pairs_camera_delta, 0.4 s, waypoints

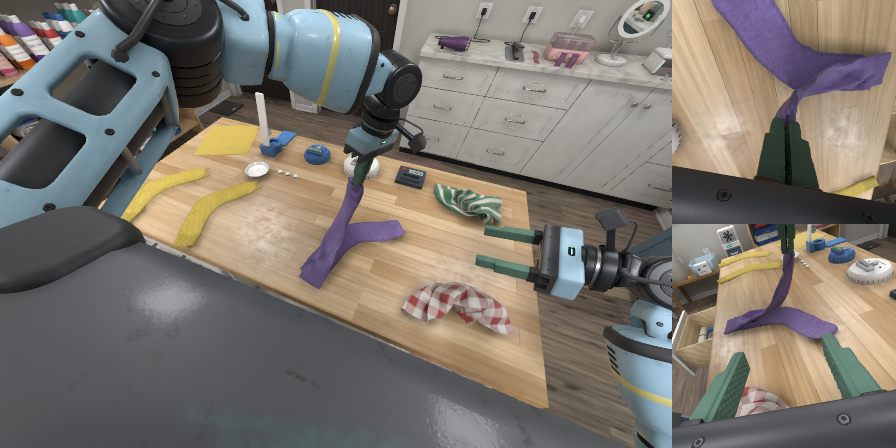R 280 40 435, -80 -18 58, 54 -65 53, 68. L 53 -105 546, -21 65 73, -69 43 -58, 2. Base. Head 22 52. Camera 1384, 0 -62 -79

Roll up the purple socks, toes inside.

R: position x=+0 y=+0 z=+0 | L: position x=+15 y=-13 z=+14 rotation rx=+0.8 ry=-0.6 rz=-2.2 grip=-2 | base forward=+0 left=+0 turn_left=+0.0
